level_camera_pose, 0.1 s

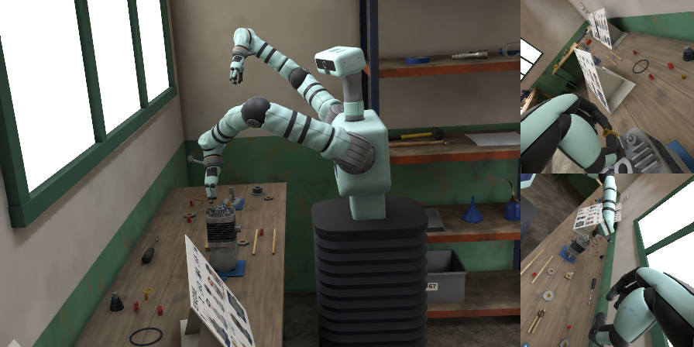R -116 336 2444, -9 100 3, -39 -1 -92, 12, tips 14 22 91, 14 57 92, 6 36 63. L -199 633 1858, 0 100 0, -5 0 100, 1, tips 15 -29 90, 16 -47 92, 5 -37 54. Base. Camera 886, -2 28 96, 100 7 0
R471584861491600503461499408012t500500500i500500500m500500500 L450658715500600500495500600001t500500500i500500500m500500500 B500500500

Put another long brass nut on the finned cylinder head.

Rt500499500m500500499 L449660714501600497495503600000t501496498i501504498
